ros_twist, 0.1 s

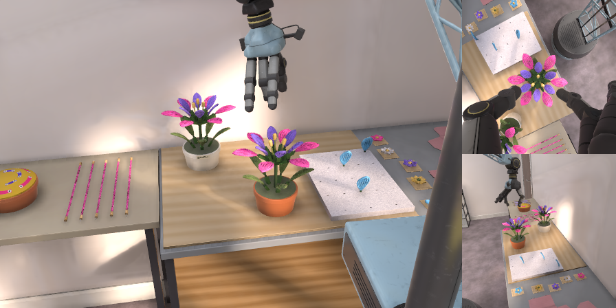R 674 266 386, -11 -22 -97, -90 44 0, 69, tips 0 -47 176, 30 125 157, 0 45 178, -30 125 157. Camera -433 467 864, 86 -6 -51, -9 -100 -3

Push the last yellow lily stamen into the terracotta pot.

finished: true
